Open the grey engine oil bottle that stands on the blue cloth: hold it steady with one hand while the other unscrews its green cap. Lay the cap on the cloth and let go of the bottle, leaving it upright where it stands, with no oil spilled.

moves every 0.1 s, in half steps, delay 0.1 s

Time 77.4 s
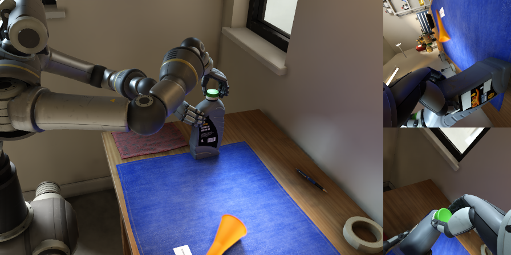C533 R523637512501600500585500553028t532524602i514567605m502562604r490561602l477571592e477609426 L512660509587542526472500596049t515486604i517424606m503425606r489425602l476427591e413654573

R498500504500470500500
hold
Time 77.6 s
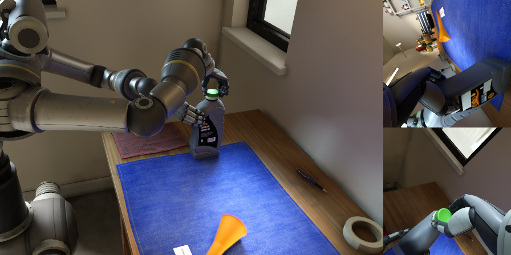C533 R523637512501600500578500562029t529523603i515567605m503563604r490561602l477571592e477609425 L512660509587542526472500596049t515487604i517424606m503425606r489425602l476427591e413654573

Rt487539478i502475494r500501500
R504502502t498540479i500479495m501483495r499502500 Lt501455480i500526497
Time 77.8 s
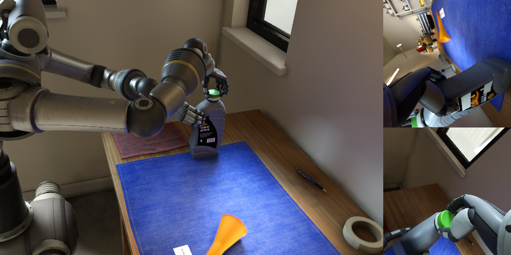C533 R523637512501600500576500565034t507520603i519565605m506568605r490562602l477571592e477610425 L512660509587542524473500596049t513487604i517425606m503425606r489425602l477427591e413654573

R504502500502496501500t503537483i499484496m500486496r500495499 Lt501457483i500523498m501514498
R506500496502484501500t507529490i498491498m498488497 Lt500464488i501519499m501511498r501505500l501503501
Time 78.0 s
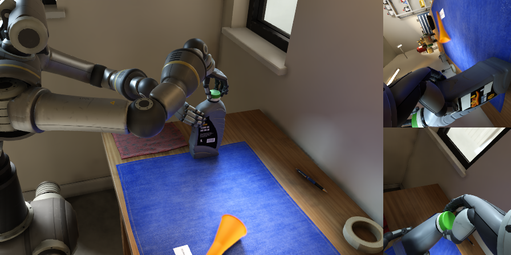C533 R523637512501600500575499566032t498521602i522562605m508569605r489564602l477571592e477610425 L512660509588542524474500596049t512487604i517425606m503425606r489425602l477426591e413654573

R511500492499468502500t511520496i497498500m497489498r500494499l500501500 Lt499469491i501516500m501510499
R511500492497456501500t514513499i497502501m497492499r500496499 Lt499472493i501513500m501509499r501504500
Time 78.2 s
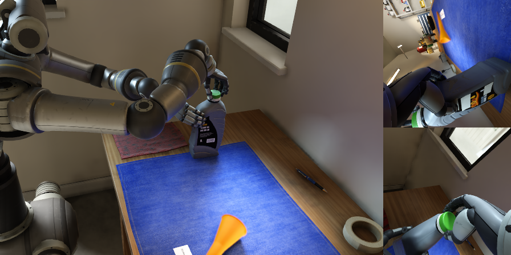C533 R523637512500600501570499571032t498520602i521562605m507568605r489563602l477571592e477610424 L512660509588542523474501597050t511488604i517425606m503425606r489424602l476426591e413654574

R506500496498444499500 Lt500474494i501511500m501508499l501503501
R503502499500426500500t508516497i499498500r500502500l500501500 Lt500476495i501510500m501507499r500503500l500502501
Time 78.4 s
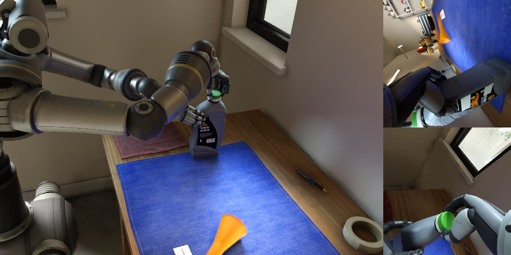C533 R524637511500600500556500583036t506517604i520565606m505567605r489560602l477572592e477611424 L512661508588542523474501597050t510488604i518425606m503425606r490424602l476426591e413653574

R504502500499412502500 Lt500477495i501509500m501506499
R504502502499404502500t500516496i499495499m500494499r501502501l500501500 Lt500478496l500501500
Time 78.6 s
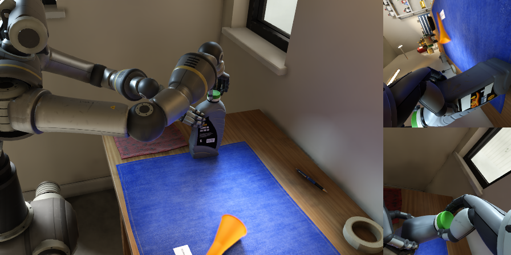C533 R524637511500600500531500595036t512518604i519566606m505567605r489561602l477573592e477613425 L512661508588542523474501597051t511488604i518425606m503425605r489424602l476426592e413653574

R501502503500402500500r501499500l500501500 Lt500479496i500508500l501500500
R501502503500410500500
